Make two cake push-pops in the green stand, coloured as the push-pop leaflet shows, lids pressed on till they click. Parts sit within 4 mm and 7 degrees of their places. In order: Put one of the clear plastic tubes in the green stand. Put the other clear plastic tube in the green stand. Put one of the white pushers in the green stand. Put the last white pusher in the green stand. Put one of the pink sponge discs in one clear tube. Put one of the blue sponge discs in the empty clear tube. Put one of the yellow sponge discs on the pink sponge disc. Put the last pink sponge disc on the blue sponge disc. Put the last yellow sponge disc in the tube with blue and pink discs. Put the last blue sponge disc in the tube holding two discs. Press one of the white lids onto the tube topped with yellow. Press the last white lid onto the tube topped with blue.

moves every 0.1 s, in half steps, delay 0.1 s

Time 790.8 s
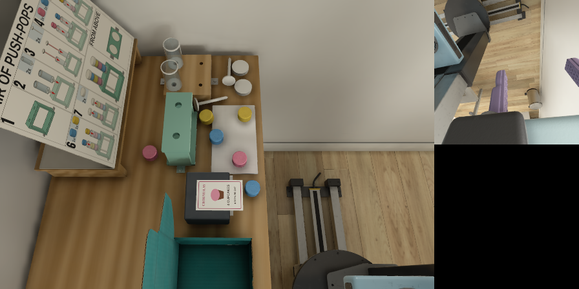C566 R612625323500600500500500600072e609563242

hold
R493502492
R483504479500498500500
R465508460500496500500
R447514441500494500500
R436516429500494500500
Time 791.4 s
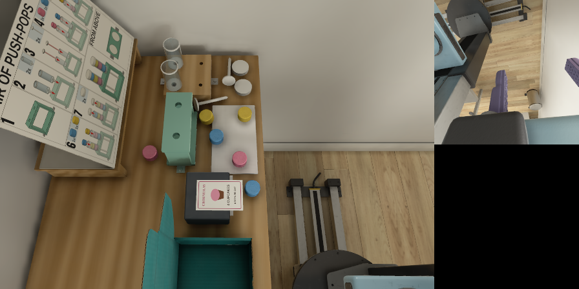C566 R605627315500600500497500600072e608561234

R434516425500492500500
R431518423500492500500
R431516423500492500500
R431516423500492500500
R432518421500492500500
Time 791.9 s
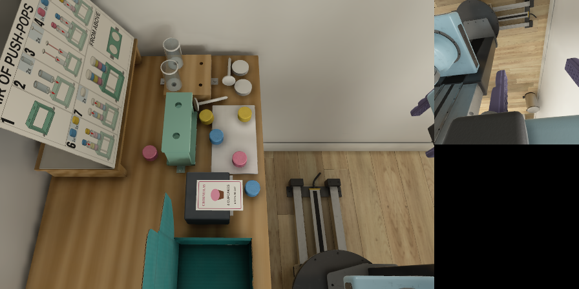C566 R586632294500600500490500600072e606560217

R432518424500492500500
R432518424499492502500e499504453
R431518423499490502500
R431516423500492500500
R431516423500492500500
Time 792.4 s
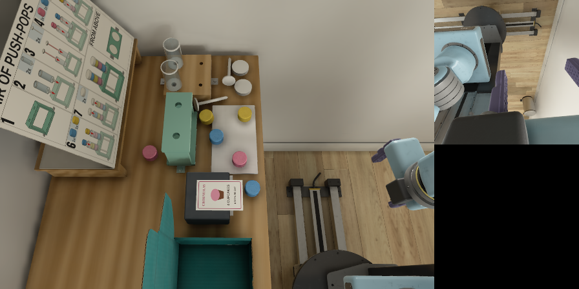C566 R568636273500600500482500598072e607561205

R432518424500492500500
R431518423499492502500
R432516424499492502500e497502488
R434516425500494500500e492502494
R436516429500494500500e493500505
